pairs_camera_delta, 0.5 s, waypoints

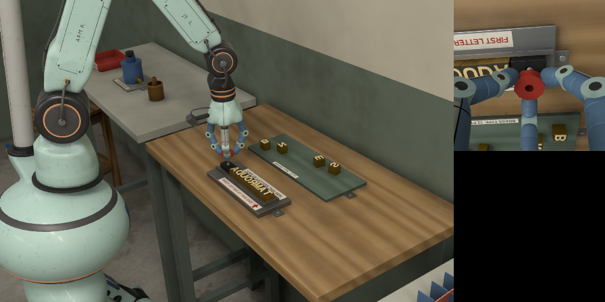R 2 1 1424, 7 87 48, 4 -48 87, 26, tips 0 -21 147, 19 11 147, -18 10 147. Base. Camera 756, -8 -87 -48

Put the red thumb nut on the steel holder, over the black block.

position x=-1 y=+3 z=+2 rotation rx=+0.0 ry=+0.1 rz=+0.0 grip=-14 thumb thumb_x=+0 thumb_y=+7 thumb_z=-3 index index_x=-8 index_y=-6 index_z=-4 middle middle_x=+8 middle_y=-5 middle_z=-3 | base forward=+0 left=+0 turn_left=+0.0
